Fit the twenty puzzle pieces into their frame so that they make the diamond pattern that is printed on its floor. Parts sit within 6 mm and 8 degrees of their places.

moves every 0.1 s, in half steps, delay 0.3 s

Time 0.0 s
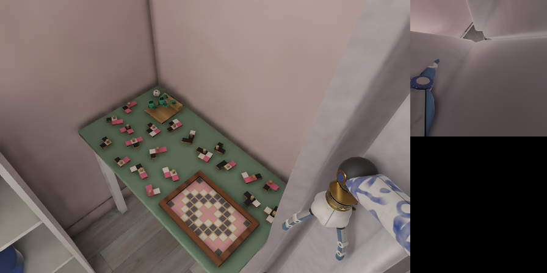C550 R583688336499600499447499415142t500418647i571541647m429541647e595601260

hold
R500494500
R500480500e500482500
R500464500e498464500
R500454500e502456500
R500450500e504458499
R500454500e502458500
R500460500e500458500
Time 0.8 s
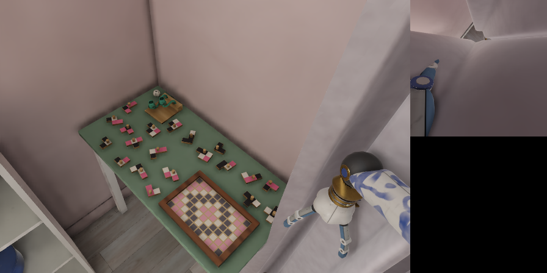C550 R583682336499600499447499415142t500418647i571541647m429541647e595598260

R500468500e494458501
R500482500e492472502
hold
R500500500
hold
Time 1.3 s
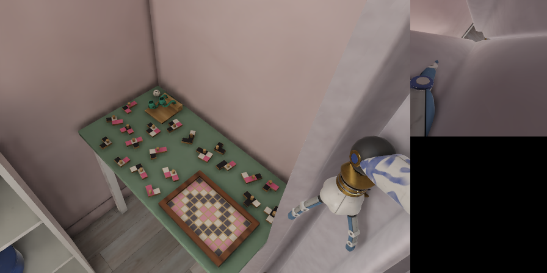C550 R583671336499600499447499415142t500418647i571541647m429541647e595586260

hold
R500512500500504500500t500502500i499499500m501499500
R500524500500510500500t500507500i494497500m506497500
R500528500500522500500t500512500i490494500m510494500
R500528502500536500500t500511500i490495500m510495500
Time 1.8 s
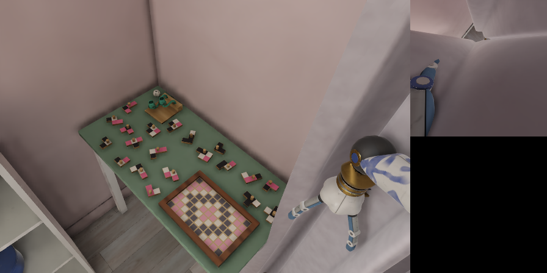C550 R583671336499600499447499415142t500418647i571541647m429541647e595585260

R500528500500554500500t500509500i491495500m509495500
R500528500500566500500t500506500i491495500m509495500
R500528500502572500500t500505500i491494500m509494500
R500528500502574500500t500505500i491495500m509495500
R500526500500574502500t500506500i491495500m509495500
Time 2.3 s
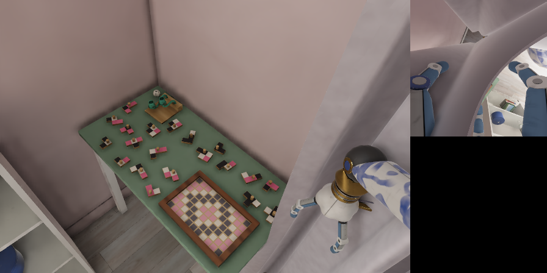C550 R583679336499600499422499438118t500433647i558534647m442534647e589585262

R500528500500574502500t500507500i491495500m509495500
R500528500500574500500t500508500i491494500m510494500e465504511
R500528500500574500500t500508500i490494500m510494500e460506512
R500528500502572500500t500508500i490494500m510494500e460506512
R500528500502574500500t500508500i489494500m510494500
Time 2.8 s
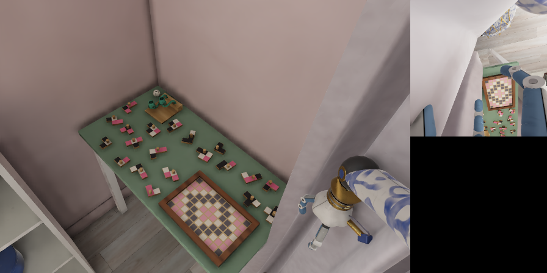C550 R583686336499600500400499496094t500441647i546527647m454527647e583586265

R500528500500572500500t500509500i489494500m511494500
R500528500500570500500t500512500i489494500m511493500
R500528502500560500500t500512499i489493499m511493499
R500528500500548500500t500513499i488493499m512493499
R500528500500532502500t500513500i490494500m510495500
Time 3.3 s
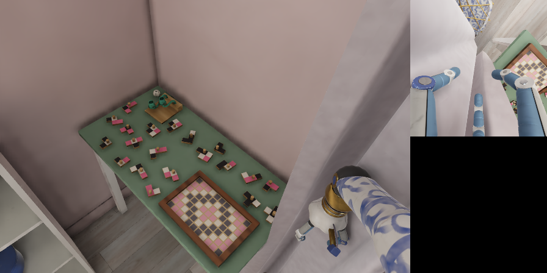C550 R583695336500600500426500567060t500455647i530517647m470517647e571588269

R500526500502518502500t500512500i496498500m505498500e478512514
R502516500502508500500t500512500i496498500m503498500
Rt500501500i497498499m503498499
R500498500500500500500t500503498i492496497m508495497
R500498500t500504500i499500500m501500500
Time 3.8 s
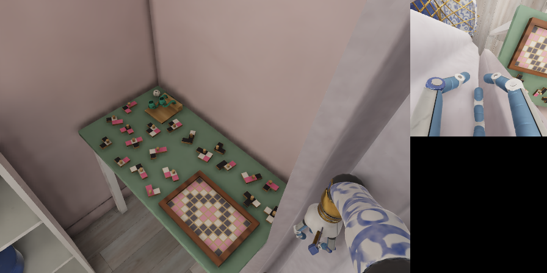C550 R583702337499600501452499588028t500473647i517510647m483510647e562592273

Rt500503499i499499499m501499499
Rt500505499i496498498m503498498
Rt500502501i502501501m498501501
Rt500501500i499500500m501500500 B503503498
Rt500503499i497498499m504498499 B507508494
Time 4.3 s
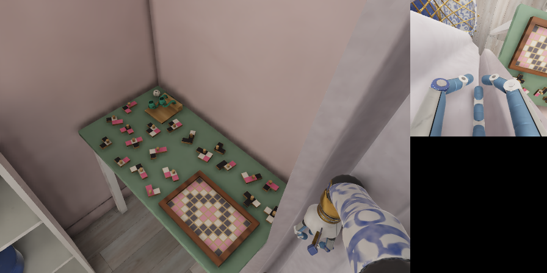C550 R583702336500600501453499588017t500480646i513507645m487507645e561592274

Rt500500501i501501501m499501501 B513515489
Rt500500501i503502501m497502501 B518521485
B523526481
B528530477
B533535473
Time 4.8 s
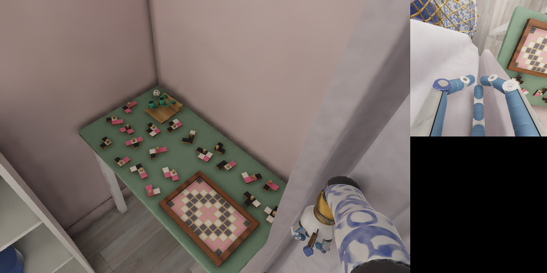C550 R580702335500600501454499589012t500483646i511507645m489507645e557592273

B537539470
B540543467
B542546466
B545548464
B547550462
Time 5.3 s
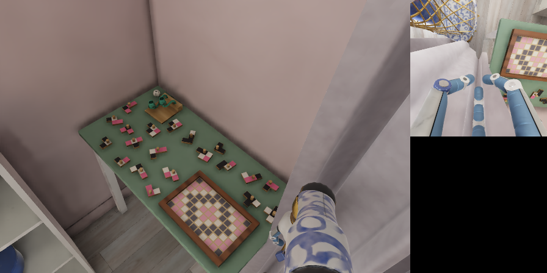C550 R566702331500600501462499593018t500483647i514509646m485509646e537592271

B548551461
B548552461
B548551461
B548551461
B546549462
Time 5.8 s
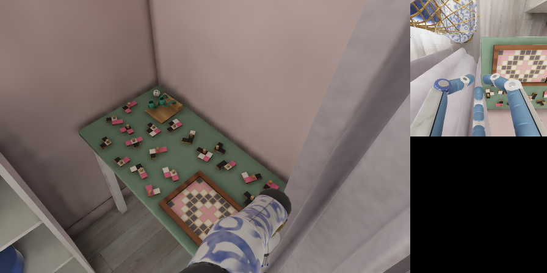C550 R540702327500600501477499597018t500483647i514509646m485509646e506592271

B544547464
B541544467
B539541469
B534537472
B530533475
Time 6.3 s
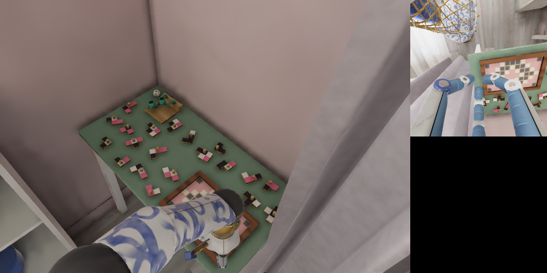C550 R519702326500600501490499599018t500483647i514509646m485509646e475592276

B526528479
B521523483
B515517487
B510512491
B505506496
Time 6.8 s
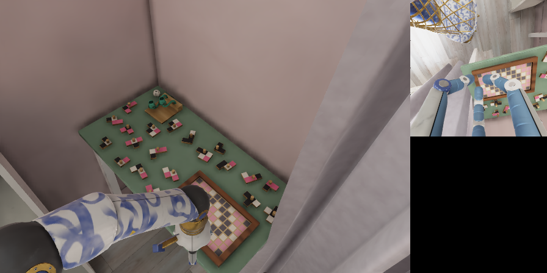C550 R501702328501600501501499600018t500483647i514509646m485509646e453592283

B503502497
B506500495
B513501490
B520502485
B526503480
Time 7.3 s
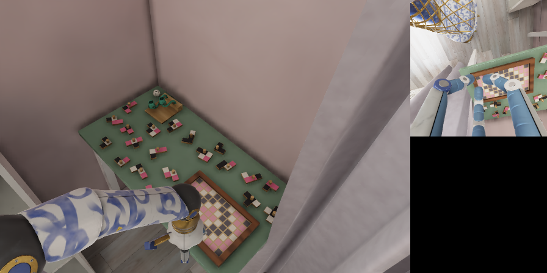C550 R497702329500600501503499600018t500483647i514509646m485509646e447592285

B530504475
B535504472
B539504469
B542504466
B545505464
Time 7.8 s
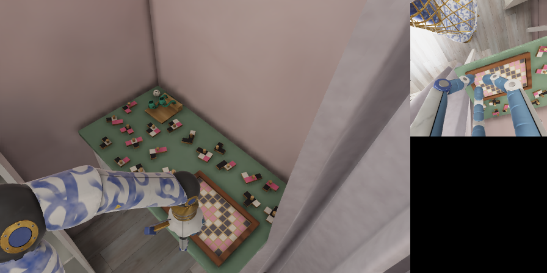C550 R496702337500600501511499599018t500483647i514509646m485509646e443592296

B546505463
B547505462
B547504462
B547505463
B544505465
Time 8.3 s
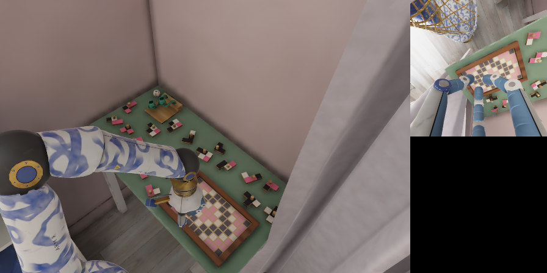C550 R496702353501600501524499597018t500483647i514509646m485509646e438592318

B541504468
B537504470
B534504473
B529503477
B524502481
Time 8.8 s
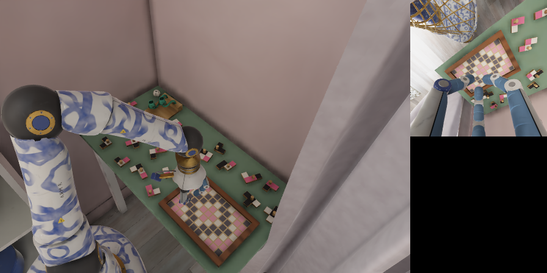C550 R498702369501600501536499593018t500483647i514509646m485509646e436592343

B518502486
B511502491
hold
hold
hold
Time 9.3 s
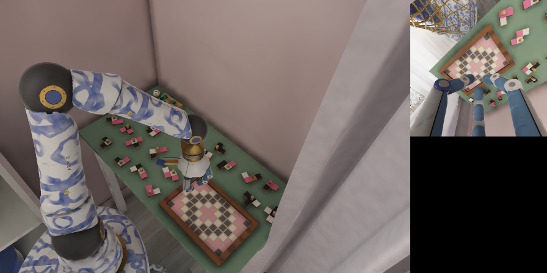C550 R500702378501600501543499590018t500483647i514509646m485509646e437592357

hold
R495502505
R490504512
R477510529500502500500
R463518548
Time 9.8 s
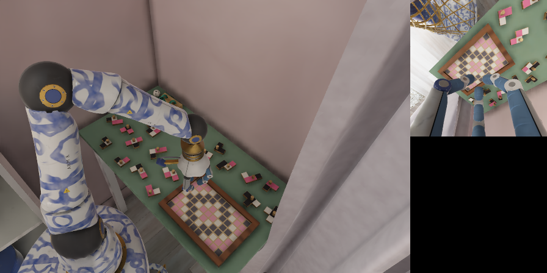C550 R500702378501600501543499590018t500483647i514509646m485509646e437592358

R447528572500504500500
R433534586
R425538594500504502500e454532548
R425538596502504502500
R424538599502504502500
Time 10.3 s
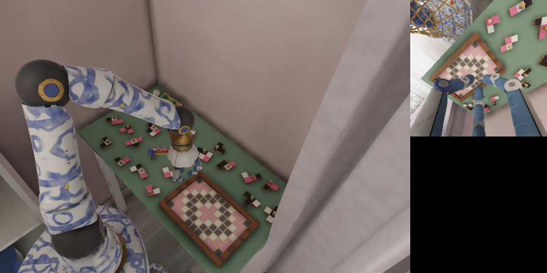C550 R490707390501600500546499589018t500483647i514509646m485509646e432594363

R423538597502504502500
R425538594502506502500
R425538594e455552541
R425538596500504502500
R423538597500504502500
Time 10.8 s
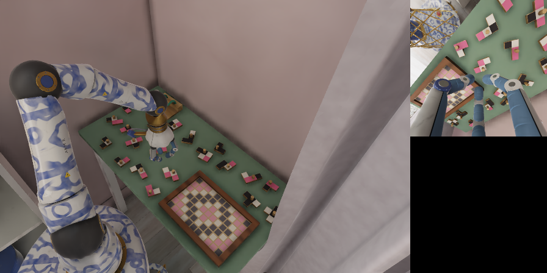C550 R472716414501600500549500587018t500483647i514509646m485509646e420604376

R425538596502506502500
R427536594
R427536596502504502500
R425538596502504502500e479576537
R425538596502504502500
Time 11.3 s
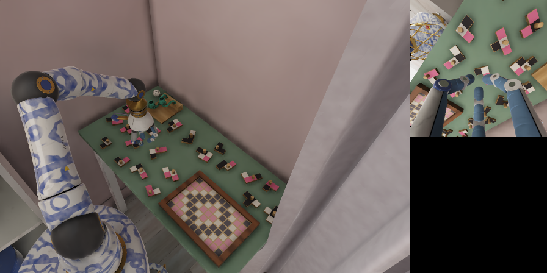C550 R450728442501600499553500585018t500483647i514509646m485509646e409620387

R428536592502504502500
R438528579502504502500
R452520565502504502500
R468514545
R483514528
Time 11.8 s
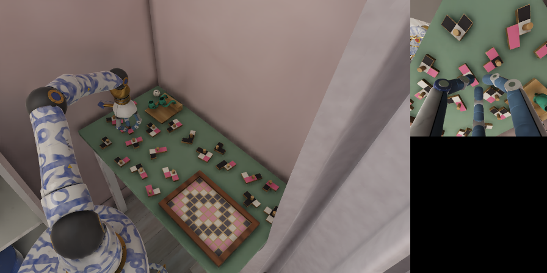C550 R432736465500600499556501583018t500483647i514509646m485509646e405641397

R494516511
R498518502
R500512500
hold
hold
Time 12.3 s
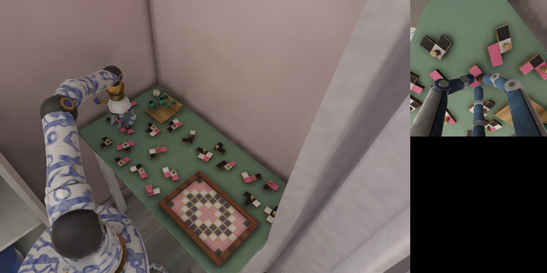C550 R424742475500600500558500582018t500483647i514509646m485509646e407652401

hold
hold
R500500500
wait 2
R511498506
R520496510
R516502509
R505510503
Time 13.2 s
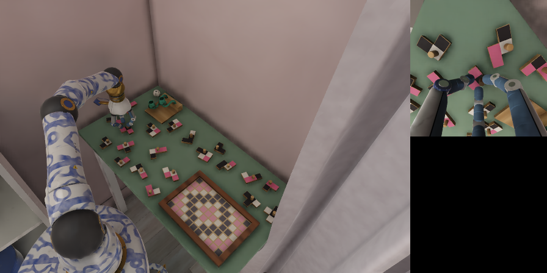C550 R424743476500600500557500582018t500483647i514509646m485509646e407653401

R500516500
R500518500
R500514500
R500510500t500503500i499499500m502499500
Rt500505500i497498500m503498500
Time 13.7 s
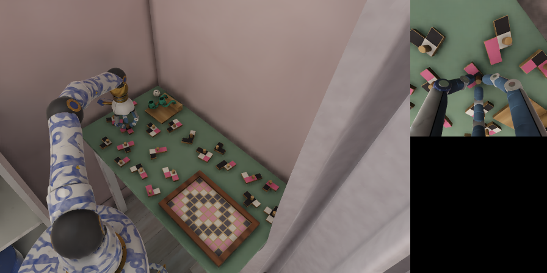C550 R426745477500600500557500582018t500483647i514509646m485509646e410655403

Rt500505500m503498500
Rt500505500i496498500m504498500
Rt500505500i496498500m504498500
Rt500503500i496498500m504497500
Rt500503498i497498498m503498498
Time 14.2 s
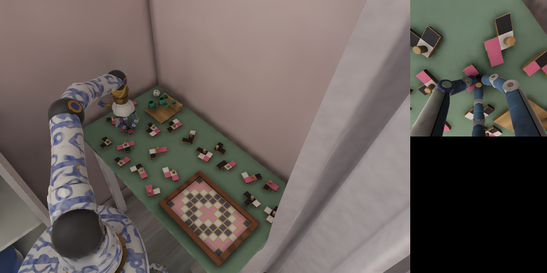C550 R426747477500600500557500582011t500487647i512507646m488507646e410656403

Rt500506496i493495495m507495495
Rt500508495i490494493m510494493
R500494500
R500486498i491495495m509495495
R503472495500498500500
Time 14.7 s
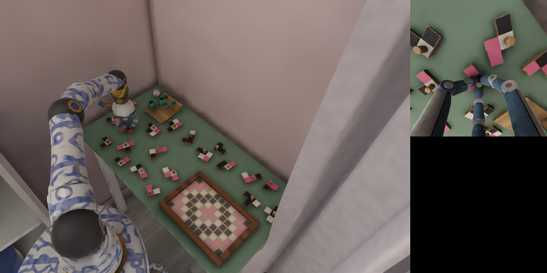C550 R426747477500600500557500582007t500489646i511506646m489506646e410656403

R508460488500494500500e488470490
R519456470500484500500
R527458450500472500500
R541474427500460500500
R551490408500450498500
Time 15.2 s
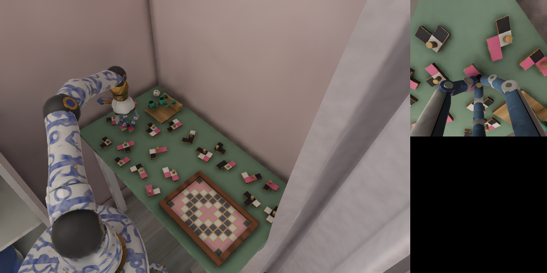C550 R427742476500600500556500583007t500489646i510506646m490506646e409652402

R556498399498444498500
R556498399498444498500e517432470
R557498397498444498500e525436471
R557498397498444498500e537438472
R559498397498444500500e548440472
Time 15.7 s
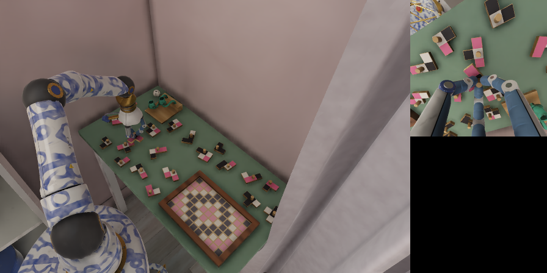C550 R440736453500600501515499599007t500489646i510506646m490506646e408631393

R559500397498444500500
R558500399498444498500
R558498399498444498500
R558498399498446500500
R558498399498446500500
